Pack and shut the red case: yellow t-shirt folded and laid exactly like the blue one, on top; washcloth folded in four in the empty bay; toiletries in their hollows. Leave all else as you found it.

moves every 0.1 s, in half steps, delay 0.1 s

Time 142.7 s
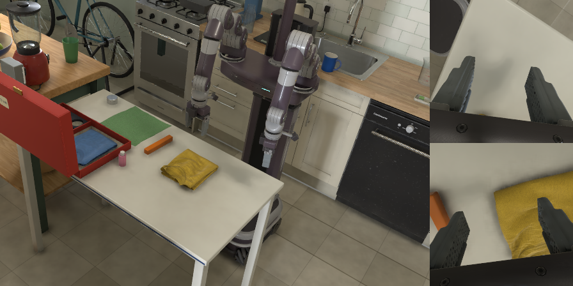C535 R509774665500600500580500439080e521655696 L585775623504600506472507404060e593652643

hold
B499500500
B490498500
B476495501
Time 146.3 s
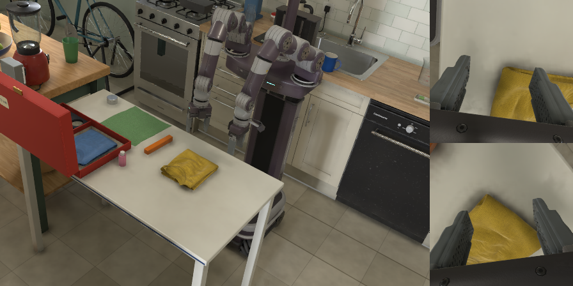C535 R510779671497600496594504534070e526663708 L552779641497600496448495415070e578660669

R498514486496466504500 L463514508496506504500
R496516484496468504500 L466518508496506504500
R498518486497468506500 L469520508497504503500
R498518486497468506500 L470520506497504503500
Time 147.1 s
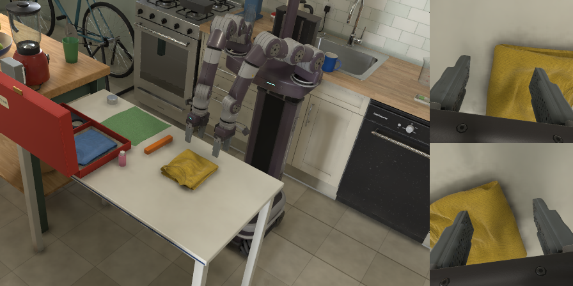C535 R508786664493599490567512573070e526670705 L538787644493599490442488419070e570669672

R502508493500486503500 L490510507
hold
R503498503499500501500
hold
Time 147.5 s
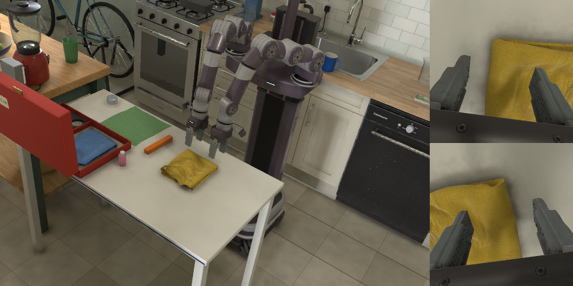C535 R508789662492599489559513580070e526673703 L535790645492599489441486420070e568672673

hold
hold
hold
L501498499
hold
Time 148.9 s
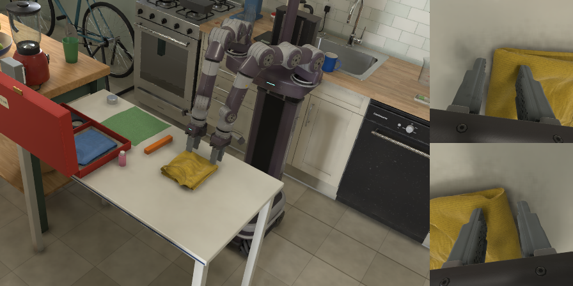C535 R507799661491599487559516579037e525682701 L535801645490599487442484420037e566681672

R501506501
R501498501 L501500501499500501500
hold
hold
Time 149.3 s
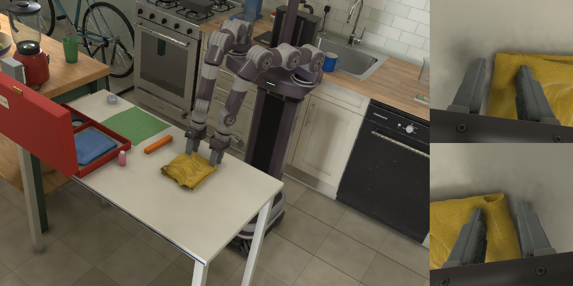C535 R507802661490599486558517579037e525685701 L535804645490598486442483420037e565684672

hold
hold
R501502501 L501500501
R501504501 L501502501
R501504501 L501504501
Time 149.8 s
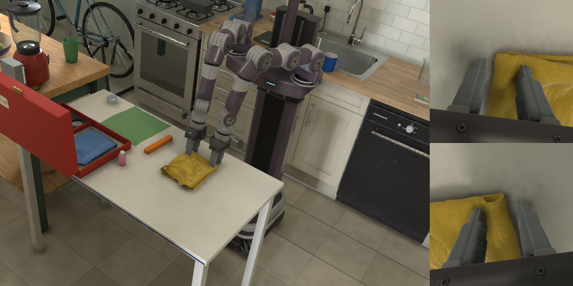C535 R507803661490599486558517579037e525685701 L535804645490598486442482421037e565684672

R500502500 L501504501
R500504500 L501504501
R501504501
R501504501 L500502500
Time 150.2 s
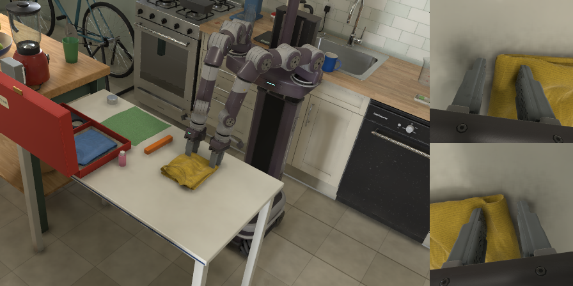C535 R507804661490599486558517579037e525686701 L535805645490598486442482421037e565685671

R501502501 L500502500
R501502501 L501504501
R500504500 L501504501
R500504500 L501504501
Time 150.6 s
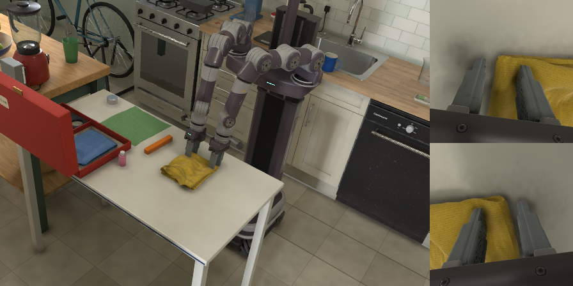C535 R507805661490599486558517579037e525687701 L535806644490598486442482421037e565686671

R500504500 L501502501
R501504501 L501502501
hold
R501502501 L501502501
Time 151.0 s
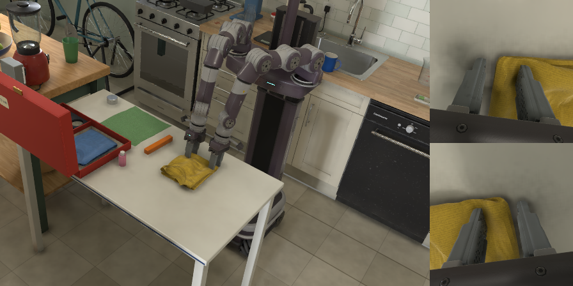C535 R507806661490598486558517579037e524688700 L535807644490598486442482421037e565687671

R500504500500500500495 L500502500500500500495
hold
R499502501500500500494 L499500499500500500495
R499502501 L499500499
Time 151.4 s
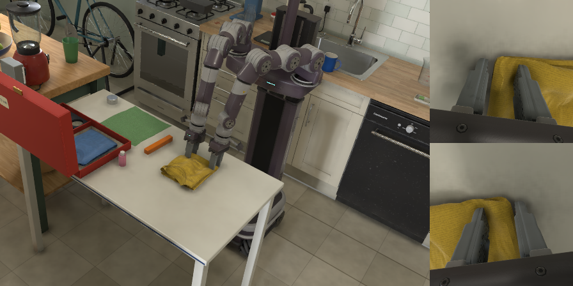C535 R506806660489598485558518579027e524688700 L534807644489598486442482421027e565687671

R500504500501500499492 L499502499500500500494
R499504499 L497502497
R497504500501500499494 L499502499500500500492
R499502499 L500502497
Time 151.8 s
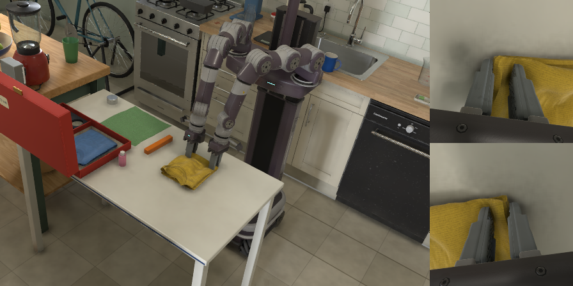C535 R506806659490598486558518579017e524689700 L533807643489598485442482421016e565688671

R499504499500500500493 L500502497501502499494
R499504499 L499502499
R497504500501500499494 L499504499500500500494
R499504499 L497502497
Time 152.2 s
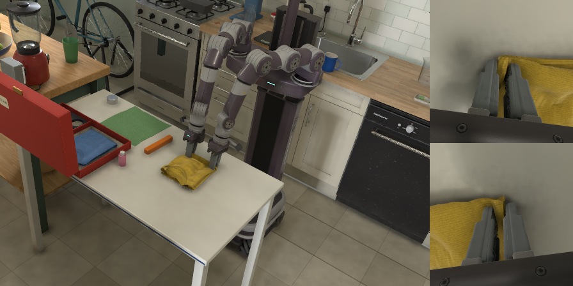C535 R505805659490598485558518579009e524689700 L533807643489598486441482421011e565688671

R499504499 L499504496500500500495
R499504499 L500504497501500499495
R497504500 L501504499501500499495
hold
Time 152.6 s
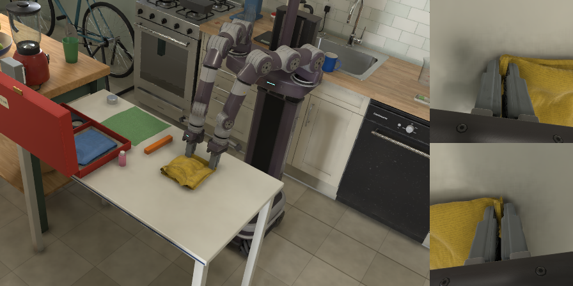C535 R505805658490599486558517579008e524689700 L532806642489598486442482421009e565688670

hold
hold
L501504501
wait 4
R497490500 L500488497
R496474498501500501500 L497472491
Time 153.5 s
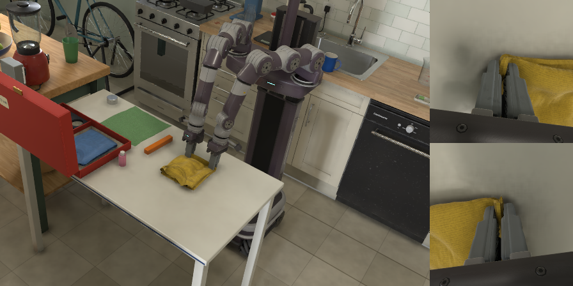C535 R505805658490599486558517579008e523689700 L532806642489598486441482421009e565688670

R496464496 L496464490
R496456496 L495456491499498499500
R494452494499500501500 L495452491
R492452491 L492452488
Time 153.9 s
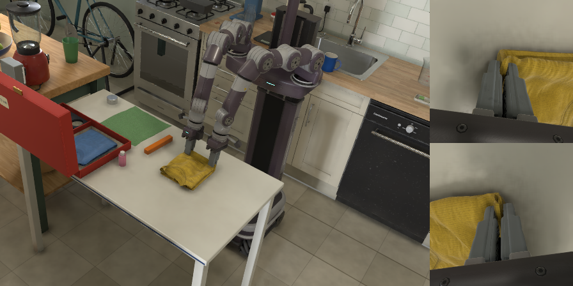C535 R504799657490599486558517580008e524684701 L531800640490598486442483421008e566683671

R490452487 L490452487
R489450483499500501500 L488450484499500501500
R486450483 L486448480
R485448481499500501500 L488448481499500501500
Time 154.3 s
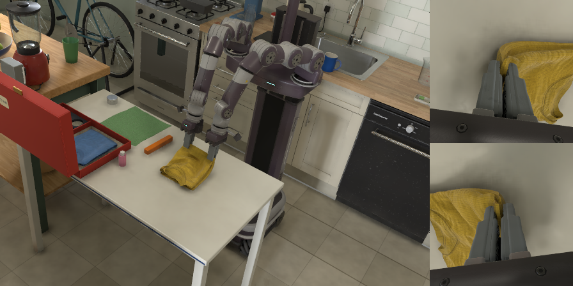C535 R502788654489598485558518579008e524677703 L529789636490598485442482420008e567676671

R488446481497500503500 L488444484497500503500
R489444483 L489444486
R492442488497500503500 L493442487496500501500
R493442490 L493442490
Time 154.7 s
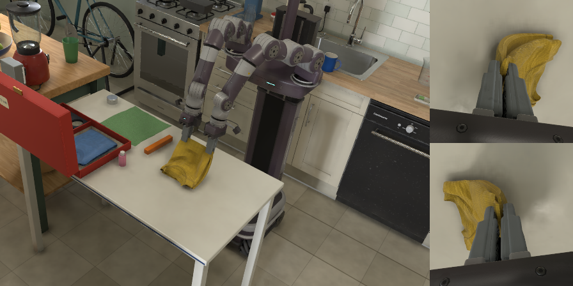C535 R499777650488598484558520579008e524671705 L526778633488598484442480421008e569670672

R495440491497500503500 L495440491497500503500
R493440493497500503500 L495440491496500504500
R496442496496500504500 L497442494
R497442497 L497442497496500501500
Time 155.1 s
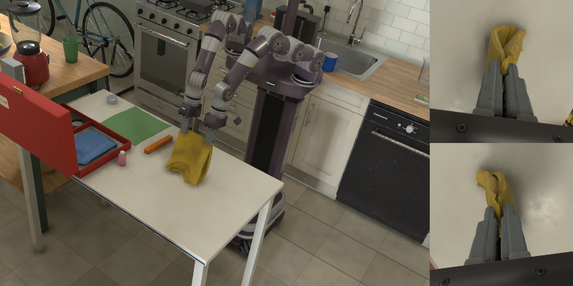C535 R497765648486597482557523579008e525663707 L524766630486597481443477421008e572662674

R499444499497500503500 L499444499496500501500
R500444500496500501500 L500444500496500504500
R503448503496500501500 L503446503497500503500
R504450504497500503500 L504450504497500503500
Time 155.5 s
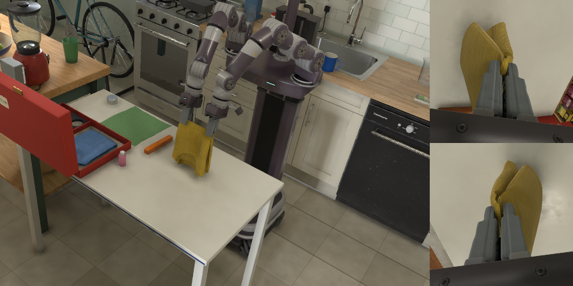C535 R496753647484597479557526578008e526656711 L523754629485596479443474422008e575655677

R506452506496500504500 L504452507496500501500
R506454506 L505454509496500501500
R505458509497500503500 L505456509497500503500
R505462509497500503500 L505462509497500503500
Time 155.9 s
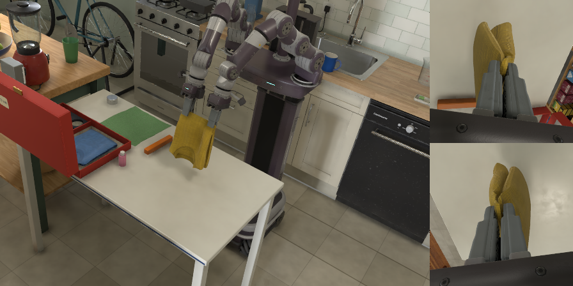C535 R497743648483596476556529577008e529649715 L524744630483596476443471423007e579648680

R504476507 L506478506
hold
L501498501
hold
